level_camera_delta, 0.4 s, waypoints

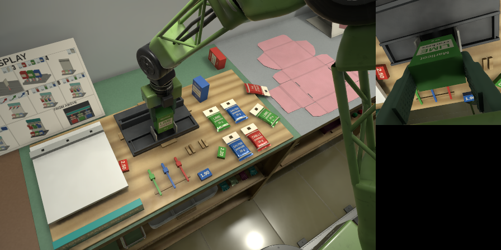R -51 660 499, 0 100 0, 87 0 49, 59. Base. Camera 806, 4 82 57, 100 -5 0

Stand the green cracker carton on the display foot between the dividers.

R501537500500500500494 B500500500
